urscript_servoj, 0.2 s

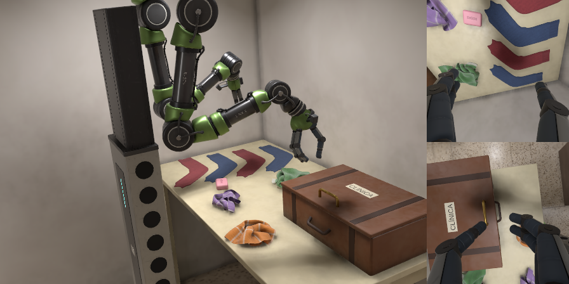R joints 19 -21 133 -4 -69 156, 373 -375 315, -2 -34 -94, -100 4 1, 39, tips 0 -29 146, 12 28 147, -12 28 147. L joints 1 -3 125 -37 -95 -120, 469 290 343, 14 0 -99, 34 94 4, 126, tips 0 75 145, 12 -74 147, -12 -74 147. Torso joints 831. Base. Camera -428 -1432 815, 38 87 -31, 90 -43 -9
servoj([0.3278, -0.3584, 2.3268, -0.0726, -1.2101, 2.7206]) # right
rq_move(176) # right
set_thumb([0.000, -0.029, 0.146]) # right
set_index([0.012, 0.028, 0.147]) # right
set_middle([-0.012, 0.028, 0.147]) # right
servoj([0.0099, -0.0568, 2.1750, -0.6446, -1.6643, -2.0955]) # left
rq_move(0) # left
set_thumb([0.000, 0.075, 0.145]) # left
set_index([0.012, -0.074, 0.147]) # left
set_middle([-0.012, -0.074, 0.147]) # left
set_torso([0.831])
set_base([0.000, 0.000, 0.0000])

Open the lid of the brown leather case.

servoj([0.3323, -0.3652, 2.3330, -0.0690, -1.2061, 2.7167]) # right
rq_move(175) # right
set_index([0.012, 0.027, 0.146]) # right
set_middle([-0.012, 0.027, 0.146]) # right
servoj([0.0089, -0.0631, 2.1841, -0.6453, -1.6651, -2.0953]) # left
set_base([0.024, -0.001, -0.0034])
